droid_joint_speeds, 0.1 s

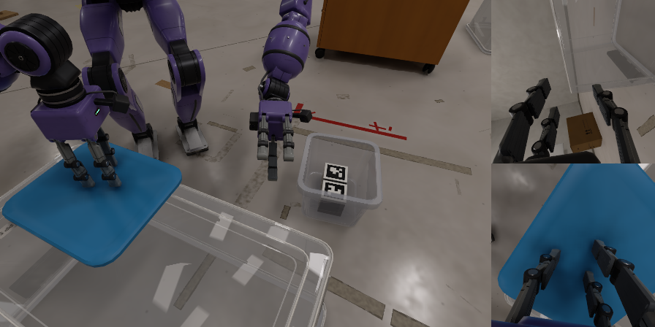R joints 71 59 -47 123 -128 93 0, 500 -122 384, 1 0 -100, 95 -32 1, 49. L joints 28 55 -31 98 -114 -32 66, 583 222 353, 91 -39 -11, -12 2 -99, 64. Torso joints 72. Camera 965 32 782, -67 22 -71, 33 94 -2

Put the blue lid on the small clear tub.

[0.00, -0.09, -0.07, 0.14, -0.08, 0.11, 0.18, 0.62, 0.13, 0.27, -0.54, 0.15, -0.54, -0.25, 0.37, 0.53, 0.000]
